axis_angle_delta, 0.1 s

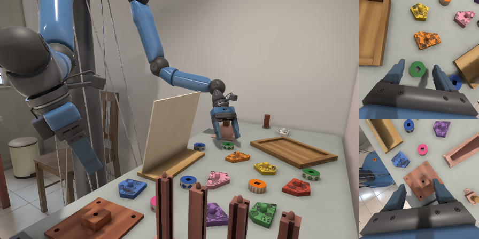R 483 -479 156, 16 33 -93, 90 -44 0, 70. L 599 109 54, 41 -41 -82, -71 -71 0, 72. Base. Camera 854 -765 346, -47 85 -24, 88 48 0

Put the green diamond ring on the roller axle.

right position: 0.0 0.0 0.0
left position: 0.1 0.1 -2.1; rotation: 1.00 0.08 0.00 0.5; gripper: 6.9
